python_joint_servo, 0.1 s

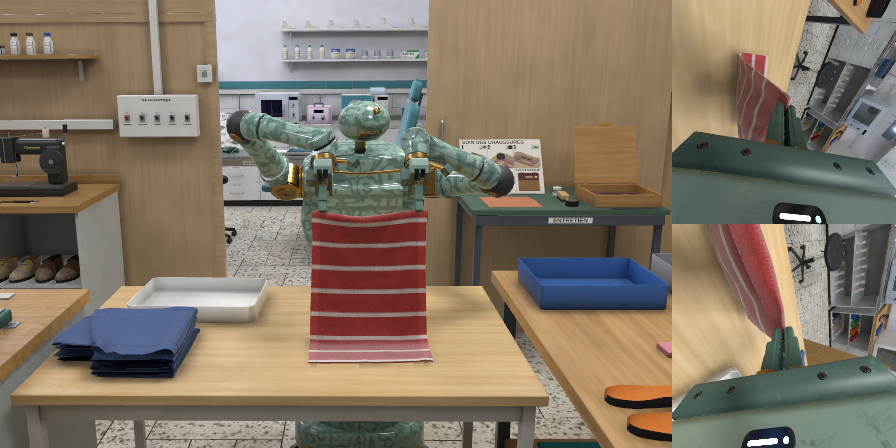R joints 148 24 -117 101 -113 75 -35, 605 -101 1131, 67 1 -74, 74 0 67, 4. L joints 110 34 -68 105 104 -120 15, 602 145 1131, 67 -1 -74, 74 1 67, 4. Torso joints 240. Base. Camera 2316 -27 1490, -97 -2 -23, -2 100 -1
right.servo_j([2.577, 0.424, -2.045, 1.756, -1.965, 1.309, -0.616])
right.gripper.move(0.004)
left.servo_j([1.911, 0.589, -1.181, 1.831, 1.813, -2.100, 0.263])
left.gripper.move(0.004)
torso.move(0.240)
base.move(0.000, 0.000, 0.000)

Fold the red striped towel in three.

right.servo_j([2.591, 0.453, -2.025, 1.829, -1.871, 1.380, -0.651])
right.gripper.move(0.006)
left.servo_j([1.971, 0.622, -1.243, 1.895, 2.023, -2.153, 0.376])
left.gripper.move(0.000)
